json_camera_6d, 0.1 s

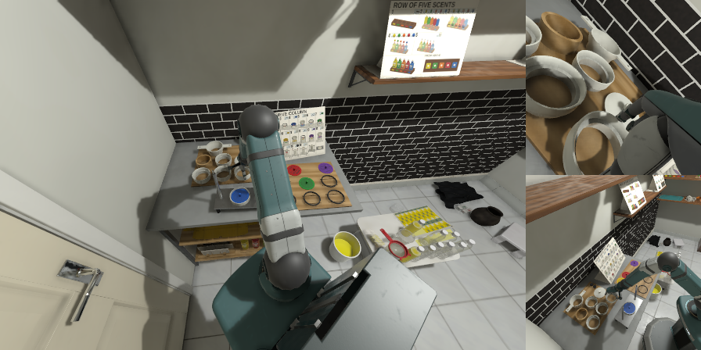R -114 -27 1002, 0 66 75, -27 -72 64, 66, tips 15 -8 124, 15 103 125, 6 44 64. Base. Head -39 49. Camera 1598, 0 -66 -75
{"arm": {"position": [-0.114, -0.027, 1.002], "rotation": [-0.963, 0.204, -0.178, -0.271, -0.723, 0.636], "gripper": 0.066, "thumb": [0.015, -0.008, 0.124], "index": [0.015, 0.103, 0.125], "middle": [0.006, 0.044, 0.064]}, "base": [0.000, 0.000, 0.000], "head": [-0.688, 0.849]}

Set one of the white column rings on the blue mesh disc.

{"arm": {"position": [-0.114, -0.032, 0.968], "rotation": [-0.960, 0.211, -0.183, -0.279, -0.721, 0.634], "gripper": 0.051, "thumb": [0.015, 0.009, 0.126], "index": [0.015, 0.089, 0.128], "middle": [0.006, 0.045, 0.063]}, "base": [0.000, 0.000, 0.000], "head": [-0.687, 0.849]}
